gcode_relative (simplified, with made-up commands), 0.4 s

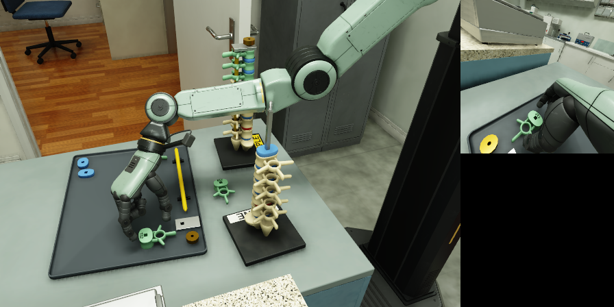R 754 12 53, -11 32 -94, 92 40 3, 45, tips 19 12 149, 20 100 150, 8 52 90, -14 48 80. Base. Camera 766 610 686, -26 -75 -60, -95 32 0

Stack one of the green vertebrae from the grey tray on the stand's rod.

G91 G1 X-0.1 Y1.5 Z-25.1 A0.0 B0.0 C0.0 S45.2
